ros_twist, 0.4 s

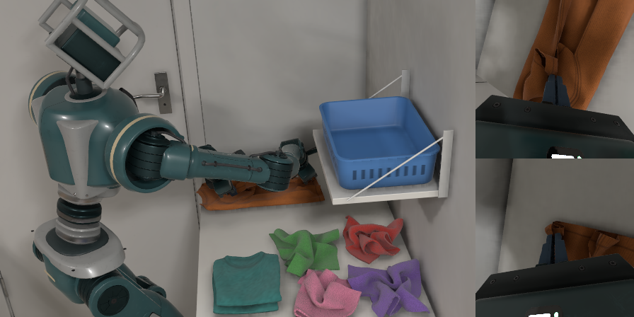R 654 -105 786, 54 31 -78, -8 -90 -42, 4. L 438 -5 787, 53 18 -83, -40 -81 -43, 2. Base. Camera -594 -1406 1845, 53 70 -48, 77 -64 -8

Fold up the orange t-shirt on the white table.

right_twist: {linear: {x: -0.005, y: -0.003, z: 0.010}, angular: {x: -0.01, y: -0.02, z: 0.00}}
right_gripper: {position: 0.022}
left_twist: {linear: {x: -0.002, y: -0.003, z: 0.009}, angular: {x: 0.01, y: -0.03, z: 0.02}}
left_gripper: {position: 0.022}
cmd_vel: {linear: {x: 0.000, y: 0.000}, angular: {z: 0.000}}
